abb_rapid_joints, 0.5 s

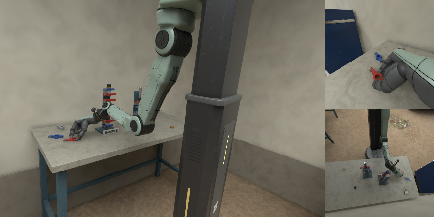R joints 12 17 80 42 -71 -13, 668 63 758, -8 57 -82, 99 15 0, 14, tips 21 31 149, 21 77 150, 8 52 88, -13 49 78. Torso joints 593. Base. Camera -320 626 1205, 54 -81 -21, -82 -57 9
MoveAbsJ [11.8,17.1,80.0,42.5,-71.1,-12.7], vmax, fine, tool0;
g_MoveTo 14.2;
Set_thumb [20.7,31.2,148.6];
Set_index [20.6,76.9,149.9];
Set_middle [8.3,52.3,88.1];
Set_ring [-13.3,48.5,78.2];
Set_torso [593.0];
Set_base [0.0,0.0,0.0];

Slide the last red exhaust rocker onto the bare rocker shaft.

MoveAbsJ [11.7,17.0,81.8,42.1,-72.3,-11.5], vmax, fine, tool0;
g_MoveTo 0.1;
Set_thumb [21.1,47.2,144.6];
Set_index [22.9,62.4,145.9];
Set_middle [8.4,51.8,80.5];
Set_ring [-13.3,49.0,71.7];
